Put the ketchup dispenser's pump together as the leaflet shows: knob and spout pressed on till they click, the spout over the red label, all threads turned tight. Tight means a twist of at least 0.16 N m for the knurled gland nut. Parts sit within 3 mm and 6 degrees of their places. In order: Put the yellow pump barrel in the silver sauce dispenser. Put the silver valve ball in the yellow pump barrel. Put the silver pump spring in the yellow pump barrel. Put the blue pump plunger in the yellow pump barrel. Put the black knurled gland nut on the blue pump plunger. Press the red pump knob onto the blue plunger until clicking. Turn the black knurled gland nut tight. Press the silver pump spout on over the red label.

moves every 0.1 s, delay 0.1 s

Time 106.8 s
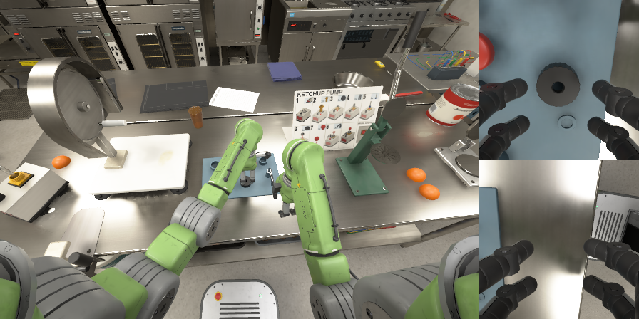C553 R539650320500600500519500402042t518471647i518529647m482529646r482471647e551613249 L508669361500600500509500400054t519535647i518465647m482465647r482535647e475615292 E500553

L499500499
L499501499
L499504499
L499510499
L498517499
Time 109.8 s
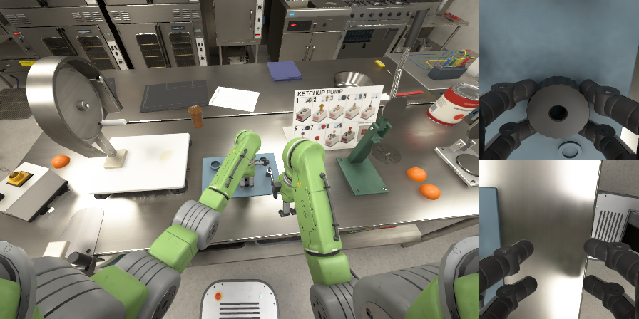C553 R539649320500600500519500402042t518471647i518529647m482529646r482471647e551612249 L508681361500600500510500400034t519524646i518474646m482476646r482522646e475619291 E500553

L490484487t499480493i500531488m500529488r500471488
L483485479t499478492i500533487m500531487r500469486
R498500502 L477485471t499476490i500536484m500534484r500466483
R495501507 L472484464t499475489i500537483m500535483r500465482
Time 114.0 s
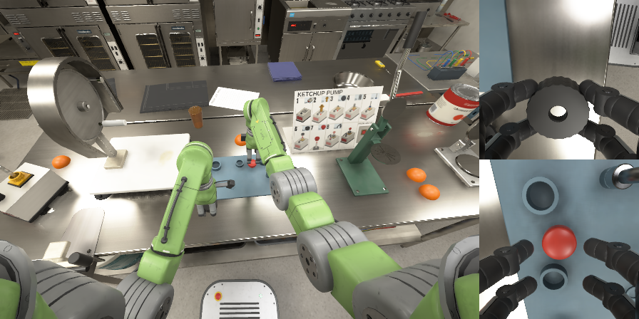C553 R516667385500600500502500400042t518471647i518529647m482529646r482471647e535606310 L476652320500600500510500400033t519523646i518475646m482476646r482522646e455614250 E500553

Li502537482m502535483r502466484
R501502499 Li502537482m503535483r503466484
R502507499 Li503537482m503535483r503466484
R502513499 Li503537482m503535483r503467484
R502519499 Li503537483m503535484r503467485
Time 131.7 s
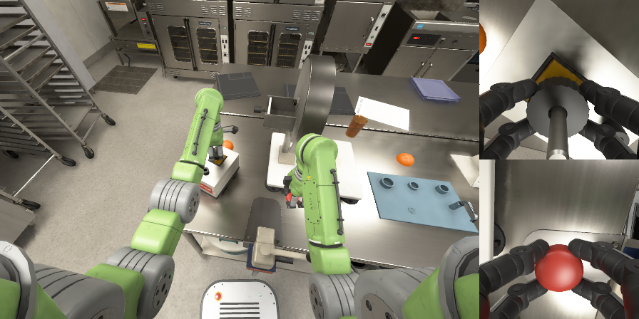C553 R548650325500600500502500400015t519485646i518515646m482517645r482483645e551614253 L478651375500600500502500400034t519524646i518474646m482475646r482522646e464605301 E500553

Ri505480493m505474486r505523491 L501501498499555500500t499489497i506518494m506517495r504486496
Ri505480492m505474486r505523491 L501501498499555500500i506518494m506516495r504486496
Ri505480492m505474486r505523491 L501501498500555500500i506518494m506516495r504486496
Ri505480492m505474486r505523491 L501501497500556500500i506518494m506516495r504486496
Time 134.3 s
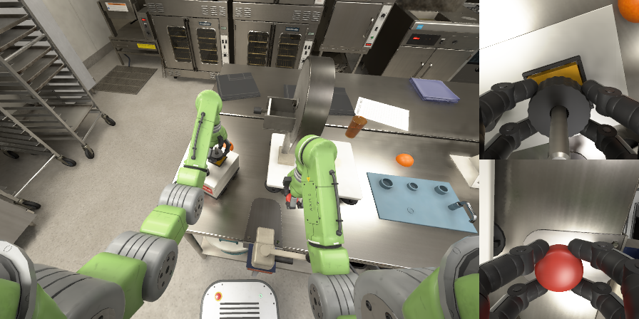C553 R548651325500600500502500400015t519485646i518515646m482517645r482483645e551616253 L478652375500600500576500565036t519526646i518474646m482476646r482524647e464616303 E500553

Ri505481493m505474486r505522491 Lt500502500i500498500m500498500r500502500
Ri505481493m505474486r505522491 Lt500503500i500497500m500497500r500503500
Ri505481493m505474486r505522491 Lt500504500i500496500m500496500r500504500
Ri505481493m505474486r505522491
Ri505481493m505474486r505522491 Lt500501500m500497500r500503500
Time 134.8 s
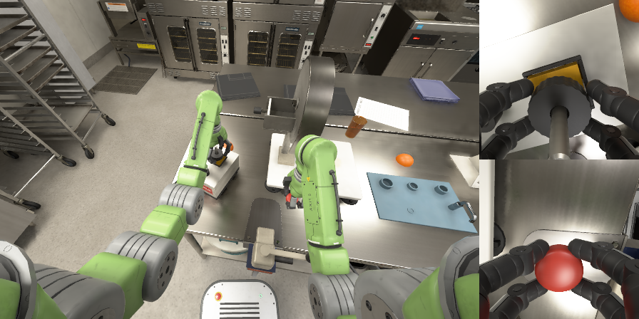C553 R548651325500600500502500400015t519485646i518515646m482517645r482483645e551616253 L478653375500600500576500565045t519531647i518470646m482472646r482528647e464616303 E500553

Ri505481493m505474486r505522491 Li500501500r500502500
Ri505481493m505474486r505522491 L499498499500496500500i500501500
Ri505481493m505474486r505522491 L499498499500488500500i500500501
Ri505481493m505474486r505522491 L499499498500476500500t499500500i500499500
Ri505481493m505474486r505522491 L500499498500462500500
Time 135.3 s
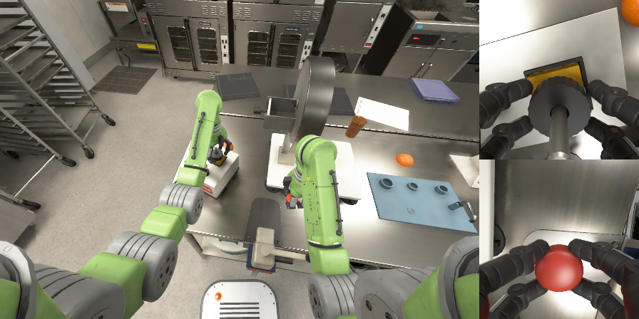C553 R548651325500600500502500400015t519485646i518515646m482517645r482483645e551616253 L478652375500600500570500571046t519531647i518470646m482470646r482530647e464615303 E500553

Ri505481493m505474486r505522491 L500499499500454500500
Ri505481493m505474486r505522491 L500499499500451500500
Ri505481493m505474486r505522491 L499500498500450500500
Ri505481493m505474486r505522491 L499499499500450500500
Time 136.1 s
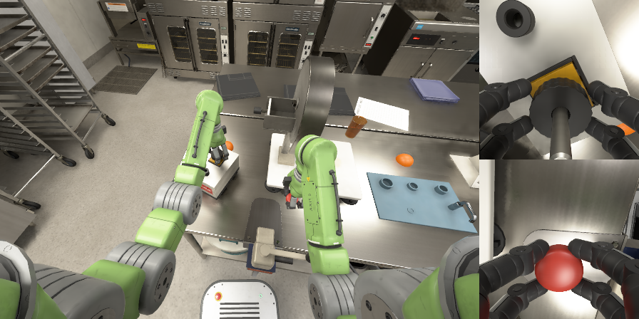C553 R548651325500600500502500400015t519485646i518515646m482517645r482483646e551616253 L478652375500600500441500580047t518531647i518469646m482469646r482531647e464610302 E500553

Ri505481493m505474486r505523491 L499499499500450500500
Ri505481493m505474486r505523491 L500499499500450500500
Ri505481493m505474486r505522491 L500499498500451500500
Ri505481493m505474486r505522491 L500500498500451500500
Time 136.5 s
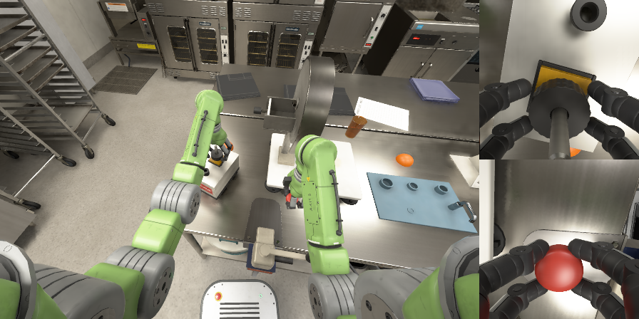C553 R548651325500600500502500400015t519485646i518515646m482517645r482483646e551616253 L478652375500600500402500517047t518531647i518469646m482469646r482531647e464606301 E500553

Ri505481493m505474486r505523491 L500499499500451500500
Ri505481493m505474486r505523491 L500499499500450500500
Ri505481493m505474486r505522491 L499499499500450500500
Ri505481493m505474486r506522491 L499499499500451500500e500495500
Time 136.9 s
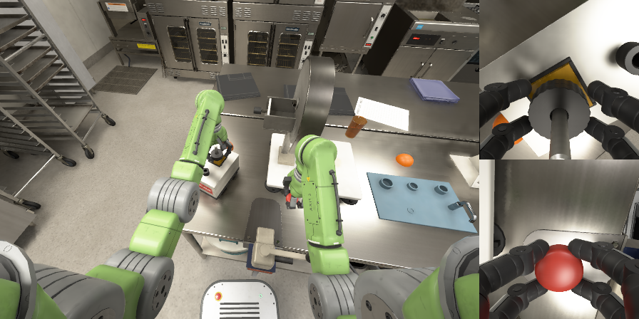C553 R548651325500600500502500400015t519485646i518515646m482517645r482483645e551616253 L478652375500600500416500445047t518531647i518469646m482469646r482531647e464602300 E500553

Ri505481493m505474486r506522491 L499499499500451500500
Ri505481493m505474486r506523491 L500499499500451500500
Ri505481493m505474486r506522491 L500499498500451500500
Ri505481493m505474486r506522491 L500499498501450500500
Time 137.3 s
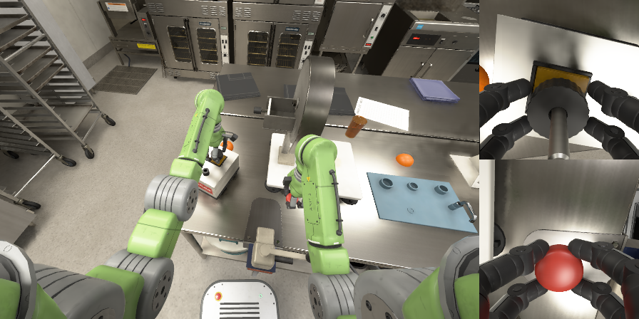C553 R548651325500600500502500400015t519485646i518515646m482517645r482483645e551615253 L478652375500600499476499403047t518531647i518469646m482469646r482531647e463599300 E500553

Ri505481493m505474486r506522491 L500500498501462500500e500498500
Ri505481493m505474486r506522491 L500499499500482500500
Ri505481493m505474486r506522491
Ri505481493m505474486r506522492 L499499499
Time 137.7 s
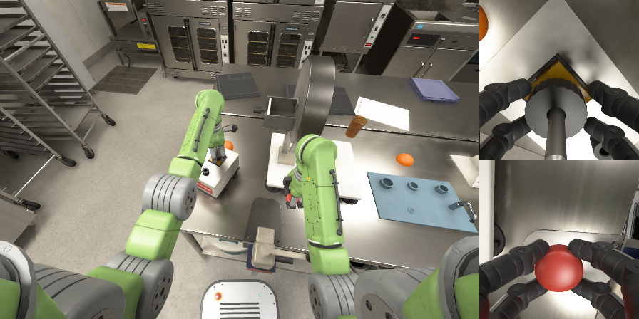C553 R548650325500600500502500400015t519485646i518515646m482517645r482483645e551615253 L478652375500600500530500405047t518531647i518469646m482469646r482531647e463597299 E500553

Ri505481493m505474486r506522492
Ri505481493m505474486r506522491 Lt500495500i500504500m500505500r500495500
Ri505481493m505474486r506523491
Ri505481493m505474486r506523491 Lt500495500i500504500r500495500
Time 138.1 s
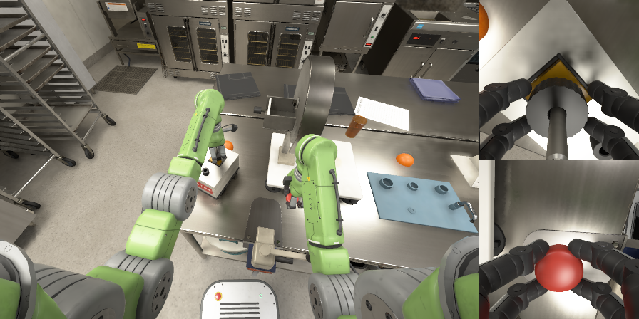C553 R548651325500600500502500400015t519485646i518515646m482517645r482483646e551615253 L478652375500600500530500405045t518530647i518469646m482470646r482530647e463597299 E500553

Ri505481493m505474486r506523491 Lt500495500i500499500m500499500r500495500
Ri505481493m505474486r506523491 Lt500495500i500499500m500499500r500495500
Ri505481493m505474486r506523491 Lt500499500i500502500m500502500r500498500
Ri505481493m505474486r506523491 Lt500496499i500510498m500511498r500493498
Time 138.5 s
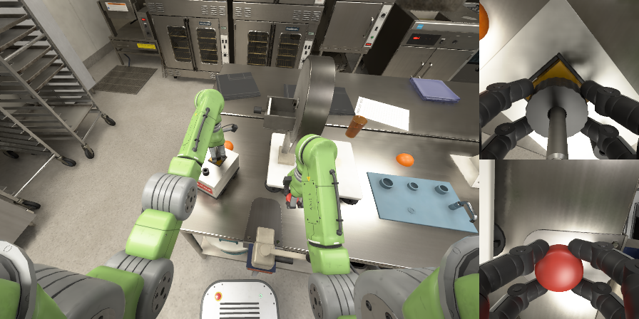C553 R548650325500600500502500400015t519485646i518515646m482517645r482483646e551615253 L478652375500600500530500405039t518525647i518470646m482471647r482525647e463597299 E500553

Ri505481493m505474486r506523491 Lt500492497i500518496m500518495r500487496
Ri505481493m505474486r506523491 Lt500489496i500519495m500520494r500484494
Ri505481493m505474486r506523491 Lm500517494r500484494
Ri505481493m505474486r506523491 L500499498500504500500m500516495
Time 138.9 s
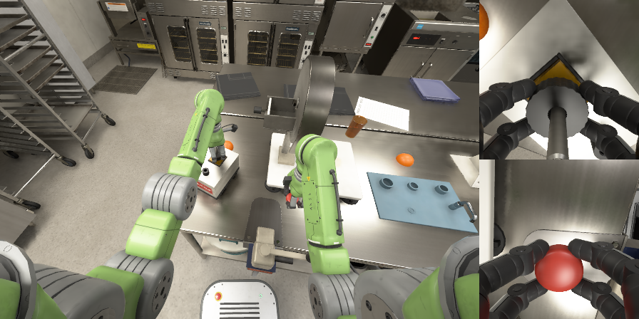C553 R548651325500600500502500400015t519485646i518515646m482517645r482483646e551615253 L478652375500600500530500405035t518524646i518473646m482474646r482524647e463597299 E500553

Ri505481493m505474486r506523491 L500501498500512500500
Ri505481493m505474486r506523491 L500501499500525500500
Ri505481493m505474486r506523491 L500501499500540500500
Ri505481493m505474486r506523491 L500501499500550500500
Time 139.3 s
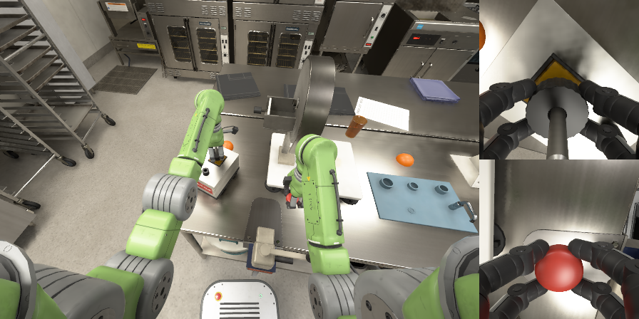C553 R548650325500600500502500400015t519485646i518515646m482517645r482483646e551615253 L478652375500600500510500401034t518523646i518473646m482474646r482524646e463598300 E500553

Ri505481493m505474486r506523491 L500501498500553500500
Ri505481493m505474486r506523491 L501501498500554500500
Ri505481493m505474486r506523491 L501501498500554500500
Ri505481493m505474486r506523491 L501500498499554500500
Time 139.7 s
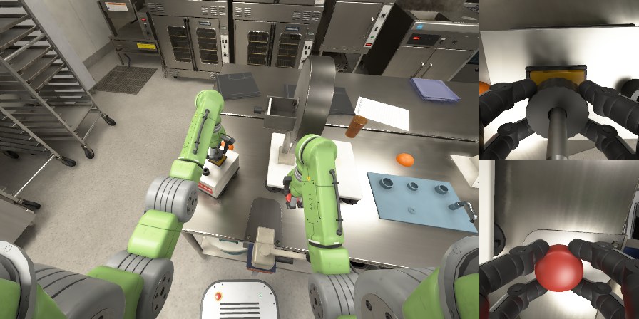C553 R548651325500600500502500400015t519485646i518515646m482517645r482483646e551615253 L478652375500600500437500422034t518523646i518473646m482474646r482524646e464601300 E500553

Ri505481493m505474486r506523491 L501500498499554500500
Ri505481493m505474486r506523491 L501501498500554500500
Ri505481493m505474486r506523491 L501500497500554500500
Ri505481493m505474486r506523491 L501500497500554500500
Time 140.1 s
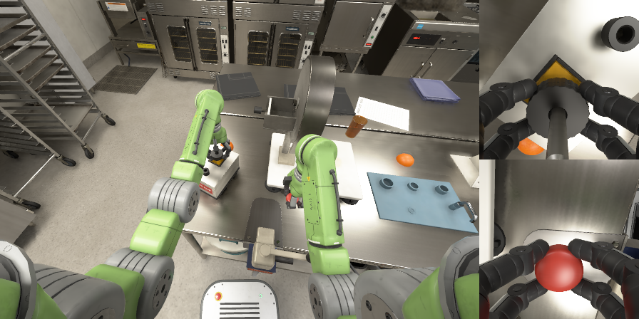C553 R548651325500600500502500400015t519485646i518515646m482517645r482483646e551615252 L478652375500600500400500493034t518524646i518474646m482475646r482524646e464604300 E500553

Ri505481493m505474486r506523491 L501500497500553500500
Ri505481493m505474486r506523491 L501500497500554500500
Ri505481493m505474486r506523491 L501500497500554500500
Ri505481493m505474486r506523491 L500500497500554500500
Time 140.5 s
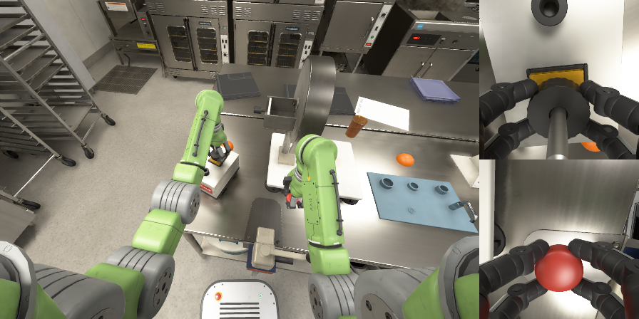C553 R548651325500600500502500400015t519485646i518515646m482517645r482483646e551615252 L478652375500600500427500568034t518524646i518474646m482475646r482524646e464607300 E500553

Ri505481493m505474486r506523491 L500500497499554500500
Ri505481493m505474486r506523491 L500500497499554500500i500514496m500514496r500483495
Ri505481493m505474486r506523491 L500500497500553500500
Ri505481493m505474486r506523491 L500500497500553500500
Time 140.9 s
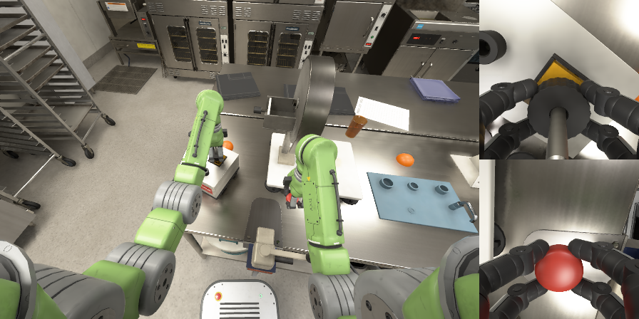C553 R548651325500600500502500400015t519485646i518515646m482517645r482483646e551615252 L478652375500600500500500600034t519524646i518474646m482476646r482525646e464610301 E500553

Ri505481493m505474486r506523491 L500499497500554500500
Ri505481493m505474486r506523491 L500499497500542500500
Ri505481493m505474486r506523491 L500499498499520500500
Ri505481493m505474486r506523491 Le500508505
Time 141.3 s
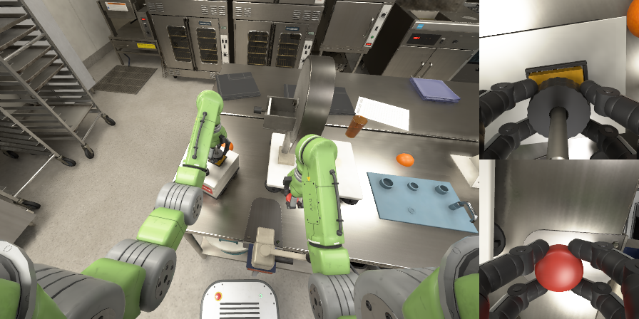C553 R548651325500600500502500400015t519485646i518515646m482517645r482483646e551615252 L478652375500600500568500574034t519524646i518474646m482476646r482525646e464612302 E500553

Ri505481493m505474486r506523491
Ri505481493m505474486r506523491
Ri505481493m505474486r506523491 L499499497500500500500
Ri505481493m505474486r506523491
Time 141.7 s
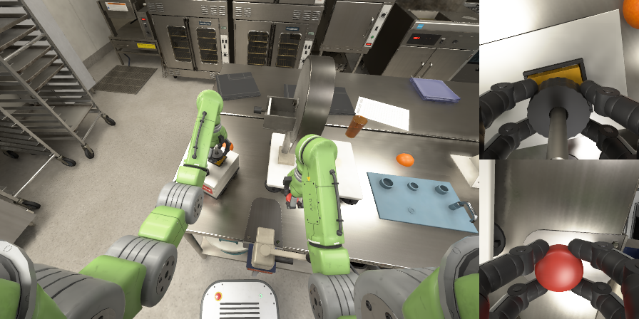C553 R548650325500600500502500400015t519485646i518515646m482517645r482483646e551615252 L478652375500600500571500570034t519524646i518474646m482476646r482525646e464613303 E500553

Ri505481493m505474486r506523491
Ri505481493m505474486r506523491 Lt500494498i500507498m500507498r500491498
Ri505481493m505474486r506523491 Lt500501500i500501500m500501500r500499500
Ri505481493m505474486r506523491 Li500499500m500499500r500501500
Ri505481493m506474486r506523491 Lt500501500i500498500m500498500r500501500
Ri505481493m506474486r506523491 Lt500501500i500498500m500497500r500501500
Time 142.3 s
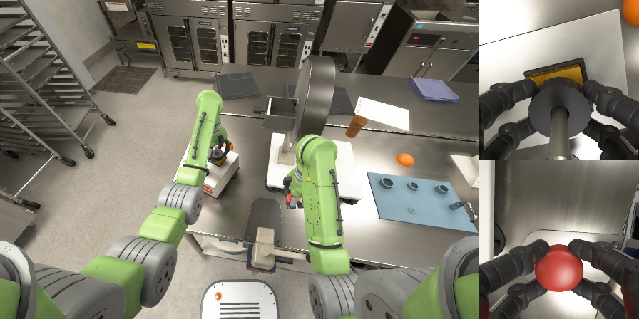C553 R548650325500600500502500400015t519485646i518515646m482517645r482483646e551615252 L478652375500600500571500570038t519527646i518473646m482474646r482527647e464614303 E500553

Ri505481493m506474486r506523491 Lt500502500i500497500m500497500r500502500
Ri505481493m506474486r506523491 Lt500503500m500497500r500503500
Ri505481493m506474486r506523491
Ri505481493m506474486r506523491 Lt499502500
Ri505481493m506474486r506523491 L500499499t499500500r500500499
Ri505481493m506474486r506523491 L500499499500496500500
Ri505481493m506474486r506523491 L500499499500488500500t500499500
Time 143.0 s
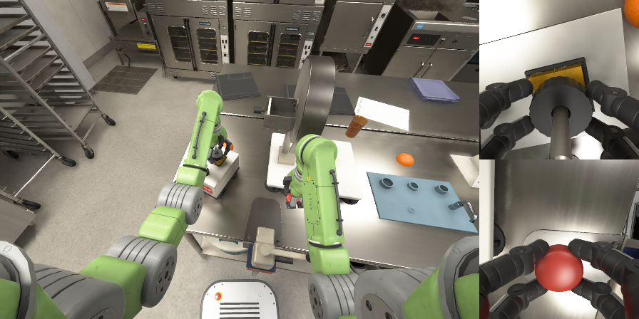C553 R548650325500600500502500400015t519485646i518515646m482517645r482483646e551615253 L478652375500600500571500570045t518530646i518470646m482471646r482530647e464614303 E500553

Ri505481493m506474486r506523491 L500499499500475500500t501500500m500499500r500501500
Ri505481493m506474486r506523491e500499501 L500499499501461500500t500501500e500500500
Ri505481493m506474486r506523491 L499498499501451500500t500501500r500501501
Ri505481493m506474486r506523491 L499499498500448500500i500499500m500499500
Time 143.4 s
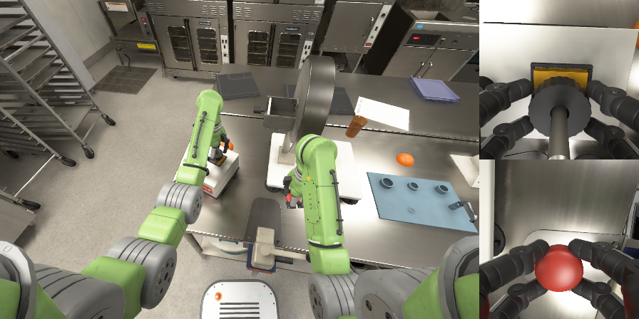C553 R548650325500600500502500400015t519485646i518515646m482517645r482483646e551615253 L478652375500600500541500591044t519530646i518470646m482470646r482530646e464613303 E500553

Ri505481493m506474486r506523491 L500499498500448500500
Ri505481493m506474486r506523491 L500499499500448500500
Ri505481493m506474486r506523491 L500499499500448500500e500494499
Ri505481493m506474486r506523491 L500499499500449500500
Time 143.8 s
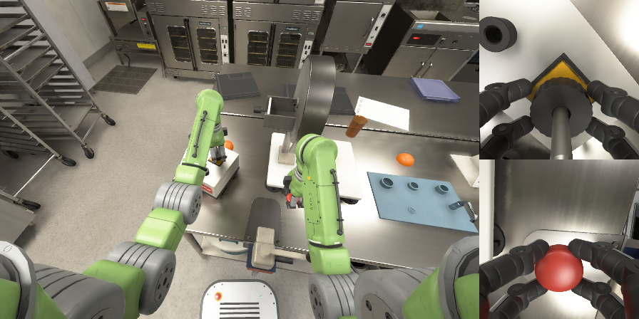C553 R548650325500600500502500400015t519485646i518515646m482517645r482483646e551614253 L478652375500600500463500593046t518531646i518469646m482470646r482531647e464610302 E500553

Ri505481493m506474486r506523491 L499499499500449500500
Ri505481493m506474486r506523491 L499500498500448500500
Ri505481493m506474486r506523491 L500499498500448500500e500494499
Ri505481493m506474486r506523491 L500499499500448500500
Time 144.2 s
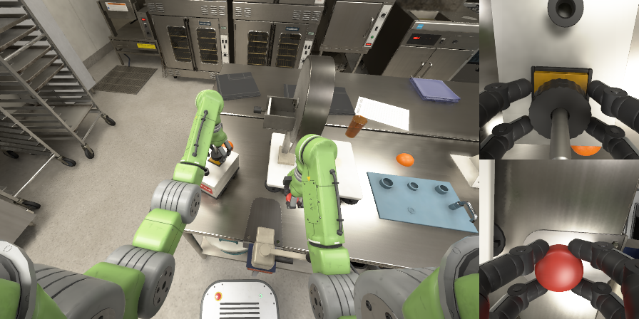C553 R548650325500600500502500400015t519485646i518515646m482517645r482483646e551615253 L478652375500600500408500540046t518531646i518469646m482469646r482531647e464607301 E500553

Ri505481493m506474486r506523491 L499499499500448500500
Ri505481493m506474486r506523491 L500500499500449500500
Ri505481493m506474486r506523491 L500499499500449500500
Ri505481493m506474486r506523491 L500499499500448500500e500494499
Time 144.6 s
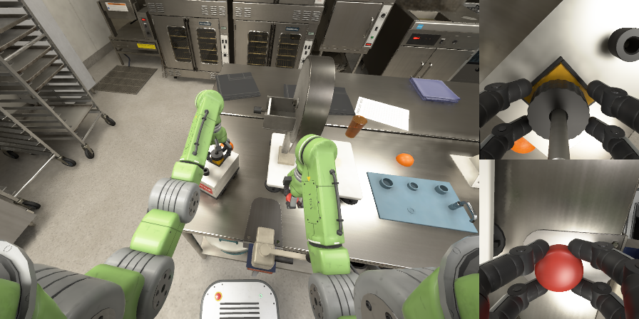C553 R548651325500600500502500400015t519485646i518515646m482517645r482483646e551615253 L478652375500600500407500463046t518531646i518469646m482469646r482531647e464604300 E500553

Ri505481493m506474486r506523491 L499499498500448500500
Ri505481493m506474486r506523491 L499499498500448500500
Ri505481493m506474486r506523491 L499499499501448500500
Ri505481493m506474486r506523491 L500499499501449500500
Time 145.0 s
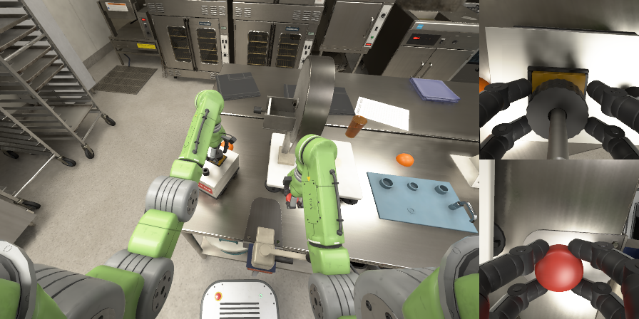C553 R548651325500600500502500400015t519485646i518515646m482517645r482483646e551615253 L478652375500600499462500408046t518531646i518469646m482469646r482531647e463600300 E500553

Ri505481493m506474486r506523491 L500499499500449500500e500492501
Ri505481493m506474486r506523491 L500499499500448500500
Ri505481493m506474486r506523491 L500500499500460500500
Ri505481493m506474486r506523491 L500499499500481500500
